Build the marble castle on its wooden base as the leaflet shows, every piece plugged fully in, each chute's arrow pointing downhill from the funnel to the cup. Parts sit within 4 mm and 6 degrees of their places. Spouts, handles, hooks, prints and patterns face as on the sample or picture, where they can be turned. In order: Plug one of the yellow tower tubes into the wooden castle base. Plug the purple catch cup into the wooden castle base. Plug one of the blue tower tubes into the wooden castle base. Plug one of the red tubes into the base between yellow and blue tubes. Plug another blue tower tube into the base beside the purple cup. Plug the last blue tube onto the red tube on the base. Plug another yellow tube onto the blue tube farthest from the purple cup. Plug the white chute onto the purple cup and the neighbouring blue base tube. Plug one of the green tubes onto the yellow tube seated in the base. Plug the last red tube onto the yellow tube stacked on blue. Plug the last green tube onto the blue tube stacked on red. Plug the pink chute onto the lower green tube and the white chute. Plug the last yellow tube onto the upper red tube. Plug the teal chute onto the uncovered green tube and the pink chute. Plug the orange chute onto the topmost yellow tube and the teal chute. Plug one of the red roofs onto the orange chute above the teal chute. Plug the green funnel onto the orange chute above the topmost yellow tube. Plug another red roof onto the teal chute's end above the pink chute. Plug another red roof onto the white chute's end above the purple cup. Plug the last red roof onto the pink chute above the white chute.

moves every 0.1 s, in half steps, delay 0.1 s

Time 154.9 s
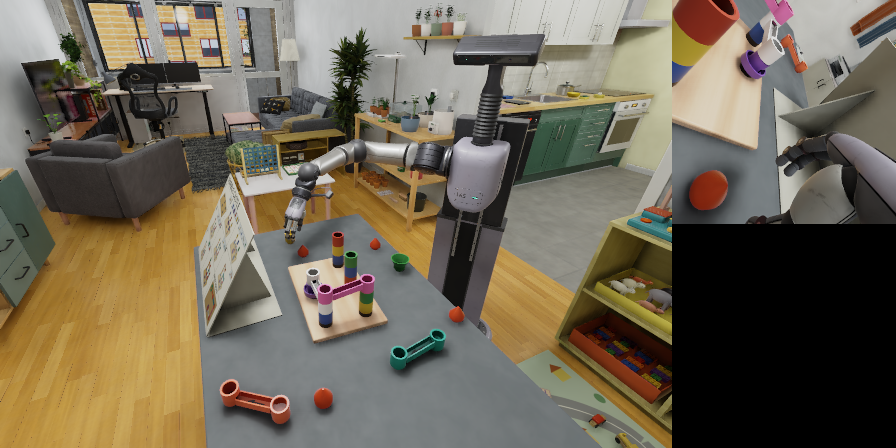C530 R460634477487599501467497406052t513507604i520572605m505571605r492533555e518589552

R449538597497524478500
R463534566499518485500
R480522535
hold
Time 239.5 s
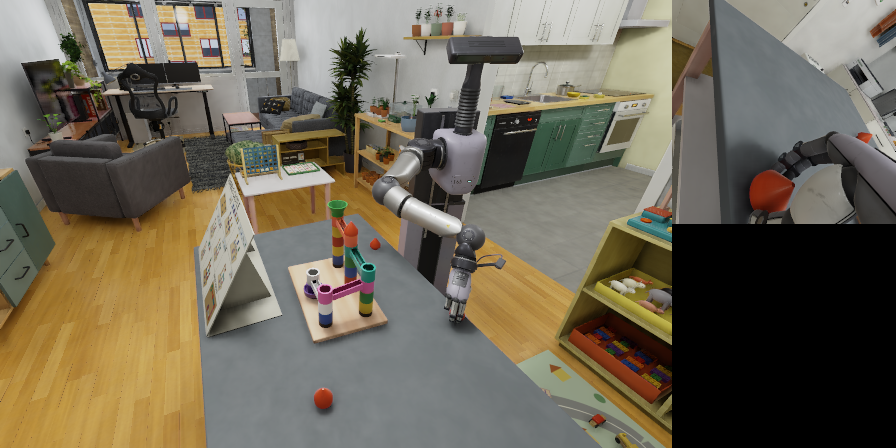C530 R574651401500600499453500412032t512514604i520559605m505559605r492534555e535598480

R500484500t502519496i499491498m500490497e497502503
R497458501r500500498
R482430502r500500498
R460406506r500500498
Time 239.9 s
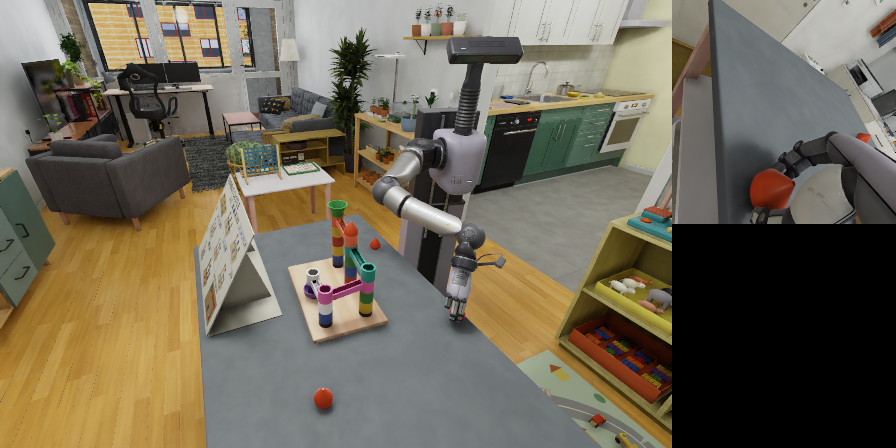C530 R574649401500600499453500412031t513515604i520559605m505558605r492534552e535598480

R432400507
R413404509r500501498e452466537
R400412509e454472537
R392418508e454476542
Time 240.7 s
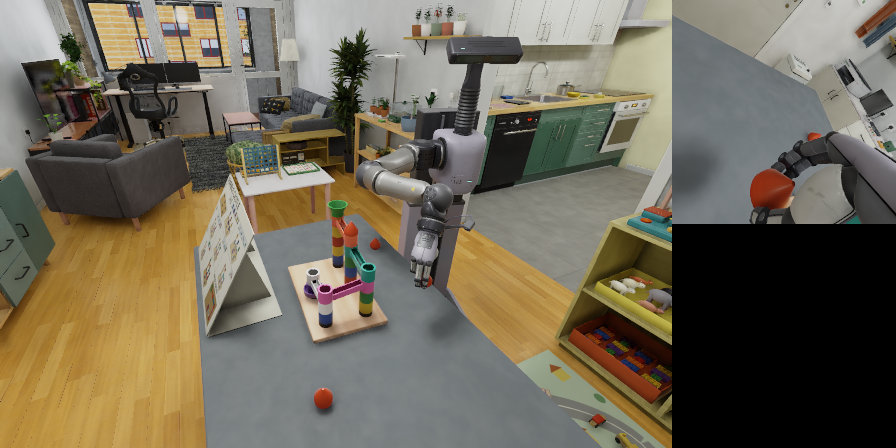C530 R546622403500600499453500412031t513515604i520559605m506558605r492536547e522588490

R385428510
R385430510
R392440508t501520496
R407456507t501521495i499490497m499489496
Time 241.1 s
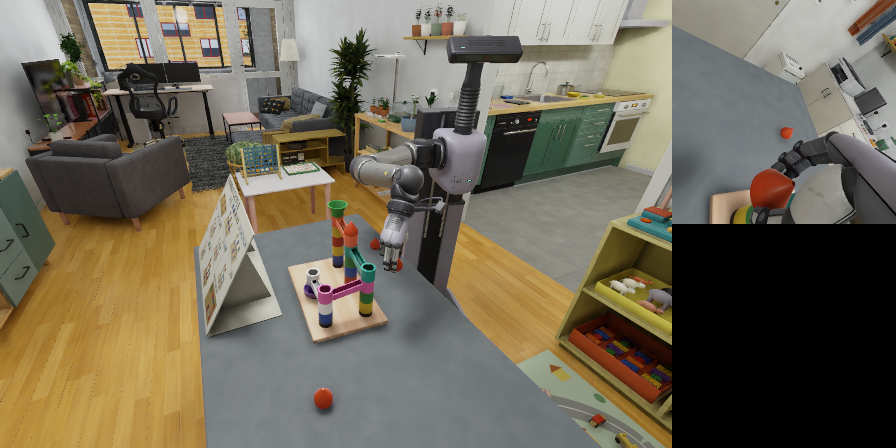C530 R527610403500600500453500412031t513515604i520559605m506558605r492536547e518585495

R432474507t502524494i499489497m499488495
R462488506502500501500t502525493i499488497m499487495
Rt501522495i499490498m500489496
Rt501519496i499492498m500491497
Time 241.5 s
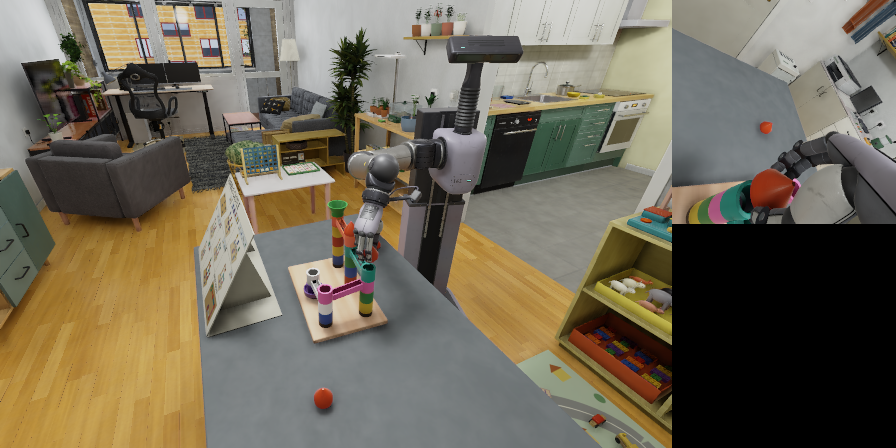C530 R514605404501600500453500412030t513515604i520559605m505558605r492536547e516582497

R502498501
hold
R502498501
hold
R504506499499500496500
R507516498500500494500
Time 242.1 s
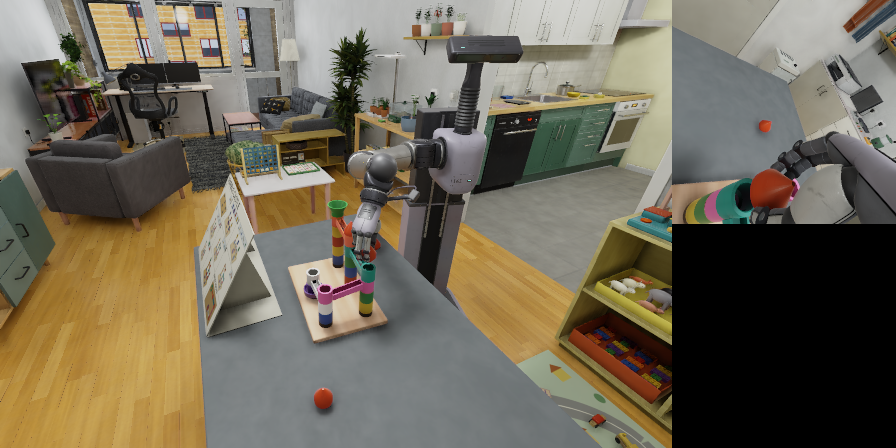C530 R514605404500600500453501412031t513515604i520559605m505558605r492536547e517582497

R504524499
R504528499
R502526501501500498500
R504524501
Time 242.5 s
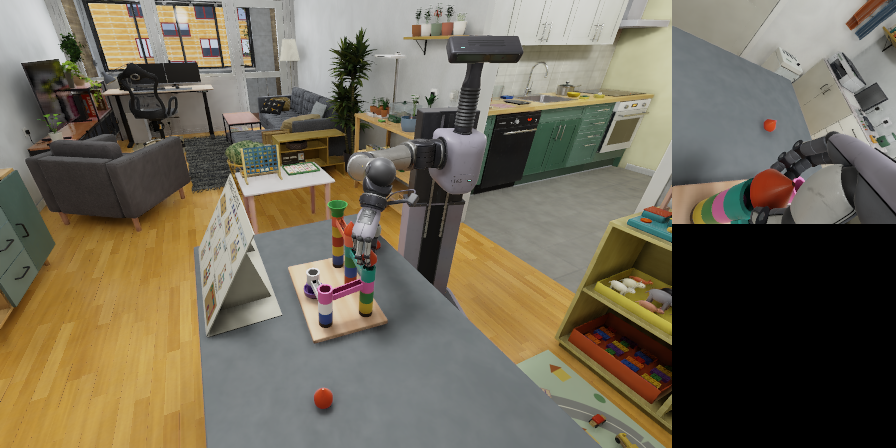C530 R514609404503600500453502412031t513515604i520559605m505558605r492536547e516584497

R501524503
R501524503
R502526501t502520496i498491498m500490497
R502530501t502523494i498489497m500489496
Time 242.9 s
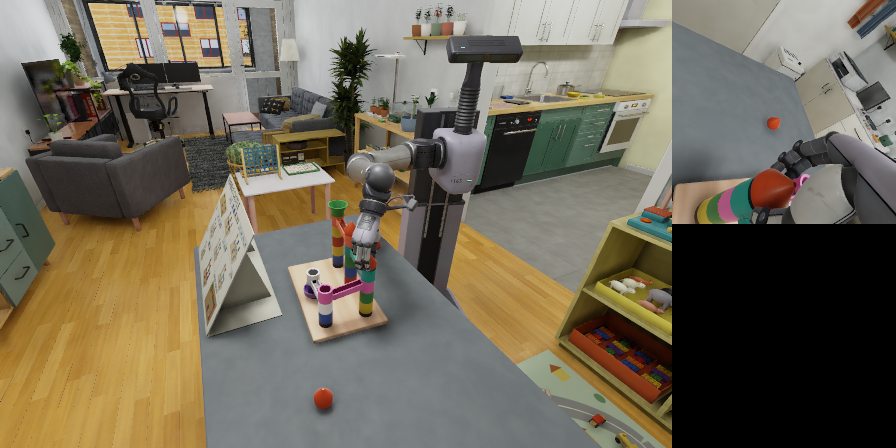C530 R514612404504600500453502412031t513515604i520559605m505558605r492536547e516584498

R502524501t502525493i498488497m500487495e498514499
R502520501t502526493
hold
hold
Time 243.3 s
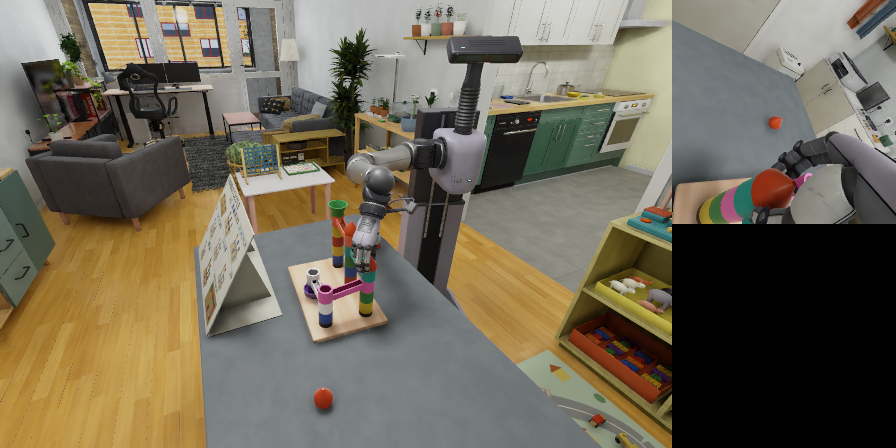C530 R515613404504600499453501412030t513516604i520559605m505558605r492536547e516586498

hold
R500510500t501520495i499491498m500491497
R500504500t500507499i500497499m500497499
R500502500t500499500i500501500m500501500
R500500500t500498500i500502500m500502500
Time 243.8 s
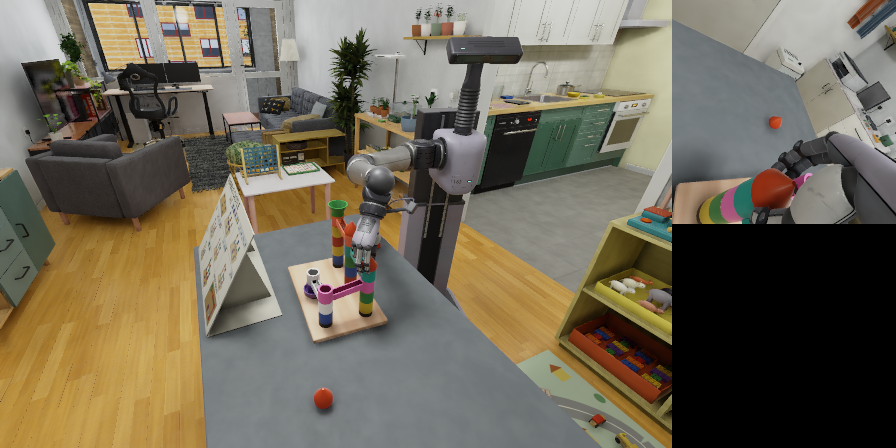C530 R514613404504600500453502412033t513514604i520560605m505559604r492536547e516586498

R502494501t500497500i500503500m500503500
R502484501t500497500i500504500m500504500
R504460501t500491500i500511501m500512501r500499504
R504438508500498500500t500494500r500498505
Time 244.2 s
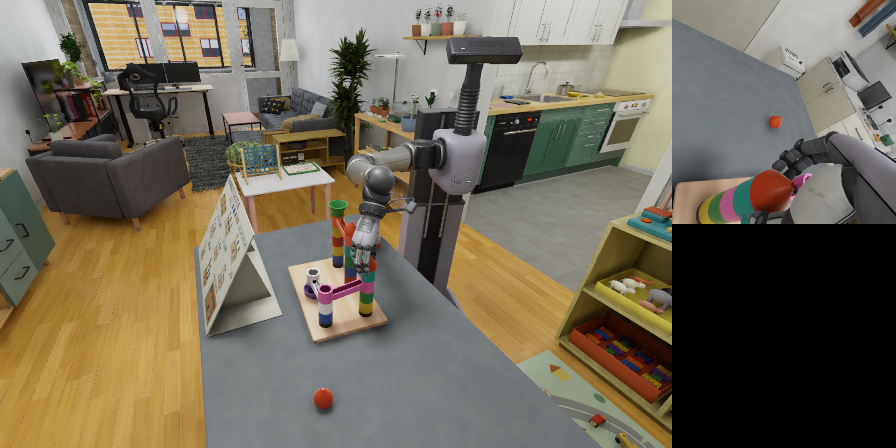C530 R514612404504600501453503412043t513509604i520565605m505564605r492536548e516585497

R509422530499490502500i500507500r500498506
R515424562499478502500r500499504
R521456596499466502500r500500503
R524494616499458502500r500500502
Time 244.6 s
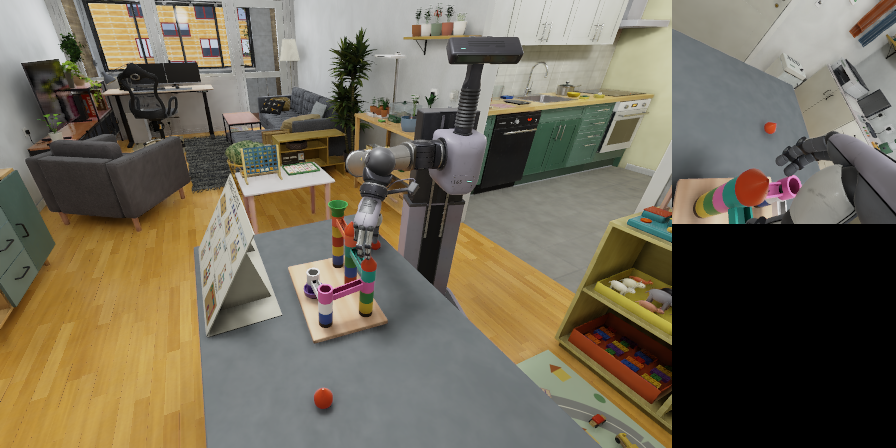C530 R516601409503600501459502409054t513505604i520572605m505572605r492534554e515582499

R527528627500454500500
R529548628500452500500t500501500
R529556628500452500500
R529560628502452501500
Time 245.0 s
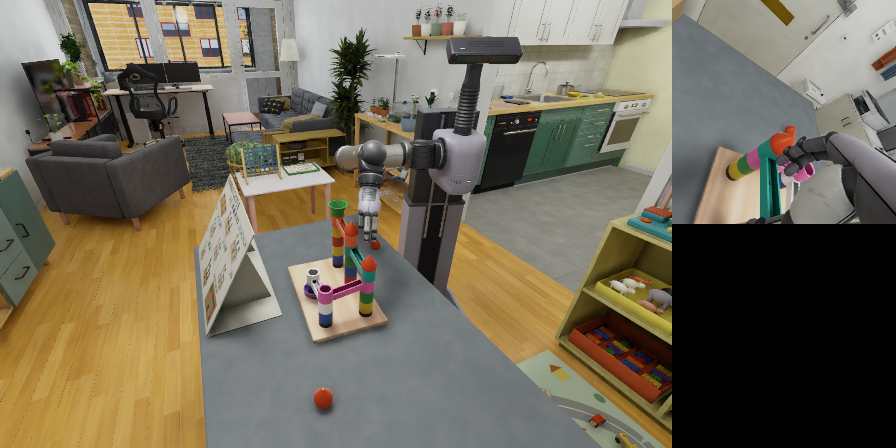C530 R519605429502600501483501401054t513506604i520572605m505572605r492534555e506584518

R529560628502454501500e493506639
R529560628500454500500e504500639
R529560626500454500500
R529560626500452500500
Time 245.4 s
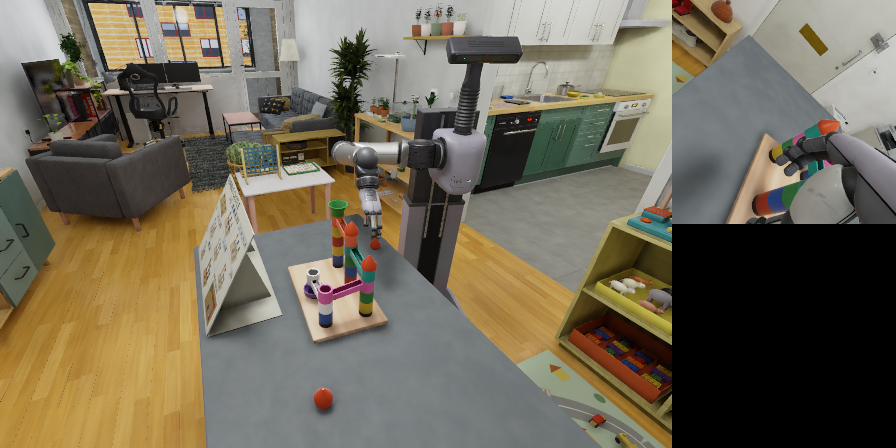C530 R523615450501600501509501400054t513506604i520572605m505572605r492534555e503586541

R529562626500452500500
R528564623500454500500
R528570619500456500500
R524574609500458500500
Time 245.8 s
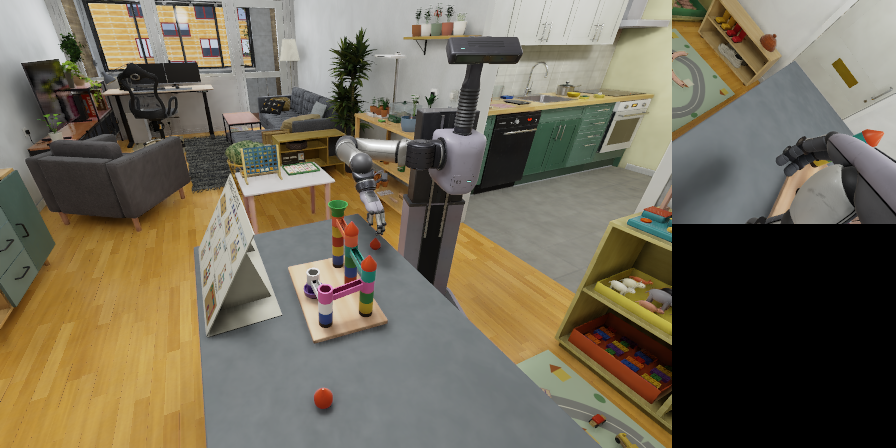C530 R526625470500600501535501406054t513506604i520572605m505572605r492534555e507587562

R521576587501466498500
R516572560501476498500
R510550533
R504528514500494500500
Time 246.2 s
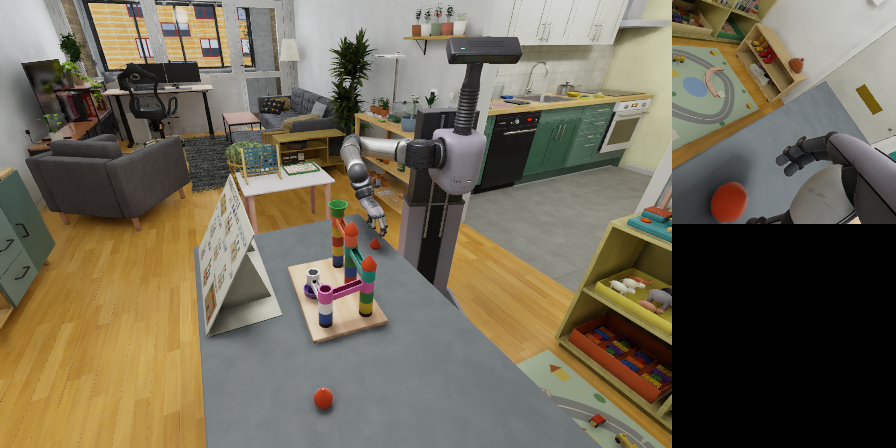C530 R529638485501600500552500415054t513506604i520572605m505572605r492534555e515590577

hold
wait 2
R503498499
R505506497t500506500i500495500m500495500
R507522498
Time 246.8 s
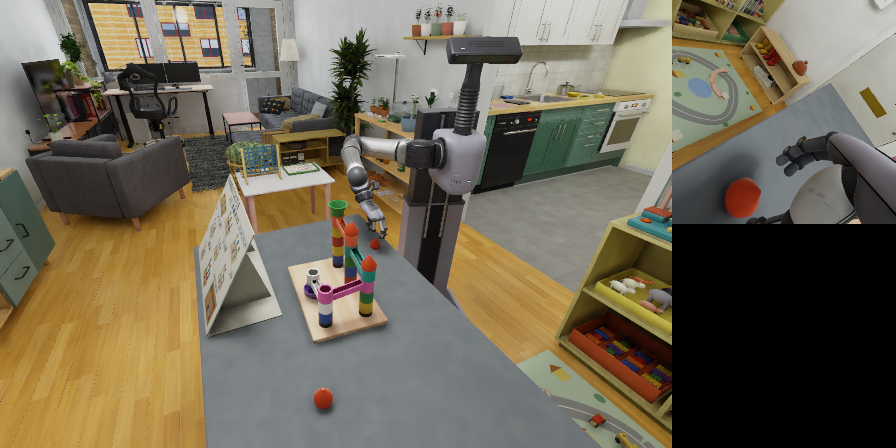C530 R529640485501600500553500415053t513506604i520572605m505572605r492534555e515590577

R507540498i500495500m500495500
R506554500t500504500i500495500m501495500
R504554499t500504500i500495500m501495500
R503546499t500504500i500495500m500495500
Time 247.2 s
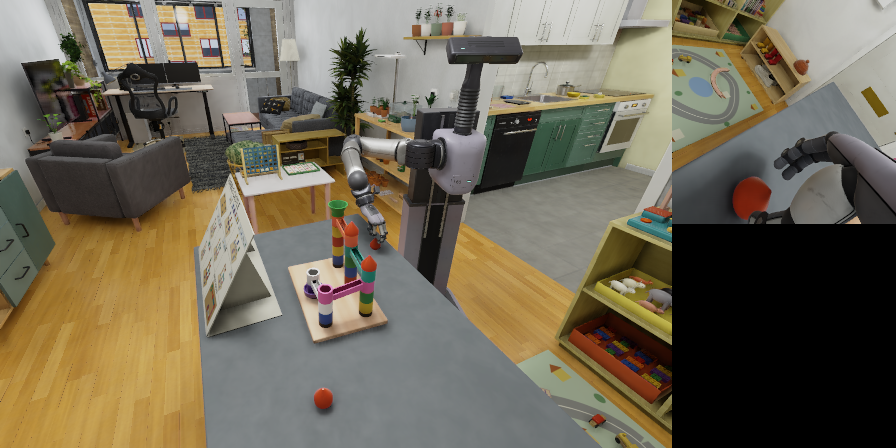C530 R530645485501600500553500415042t513512604i520566605m505566605r492534555e514590577

R503530499t500504500i500495500m500495500
R503516499501500503500t500504500i500495500m500495500
R502506501t500499500i500495500m500499500
Rt500509498m500496498
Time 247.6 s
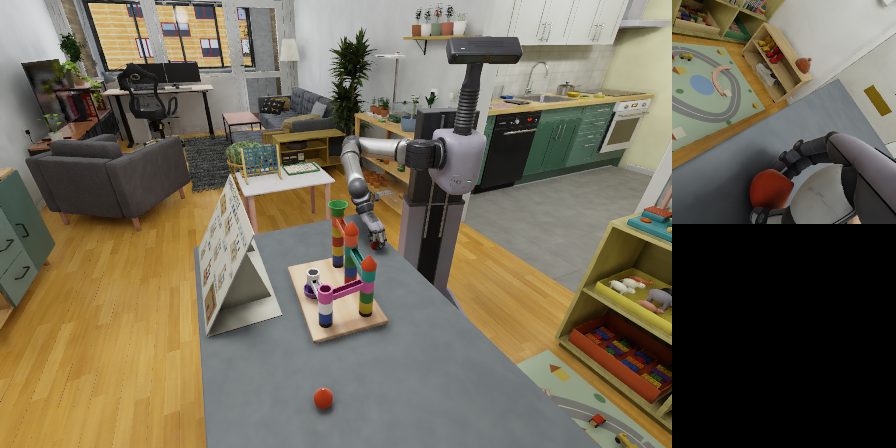C530 R530651485500600500553500415034t513515605i520561605m505561606r492534555e514590575

R500500500500500500500t501519496i499493498m500492497r500500498
Rt502528493i498490497m499489496
Rt503526493i498489497r500500497
Rt503526493i498487497m499487496
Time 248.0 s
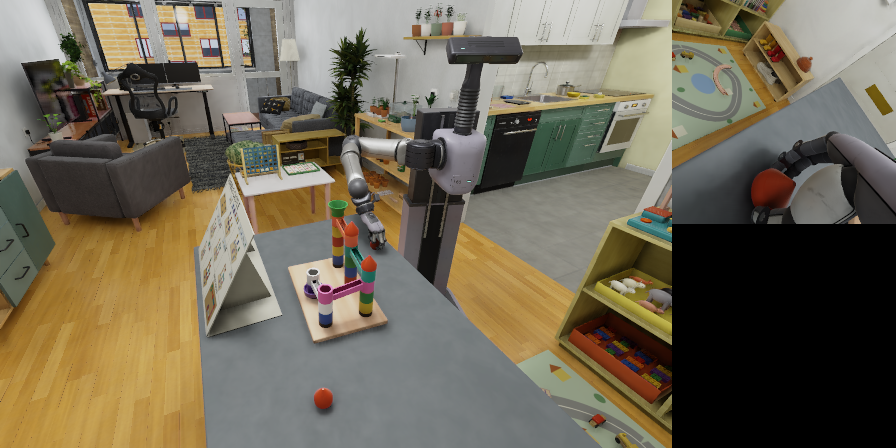C530 R530651486500600501553501415031t513517604i520560605m505560605r492534554e514590575

Rr500500498
Rr500500498
R503500497
R504500495t502526492r500500498
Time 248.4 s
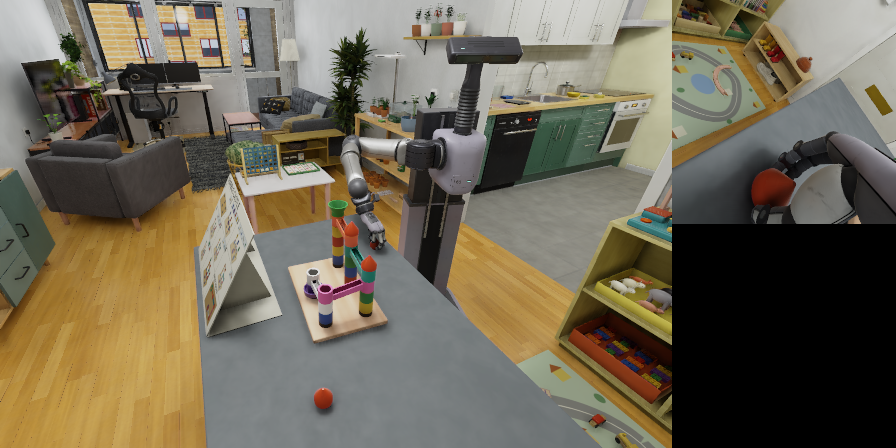C530 R530651486500600501553500415030t513517605i520560605m504559605r492534551e514590575

hold
Rr500501498
hold
hold
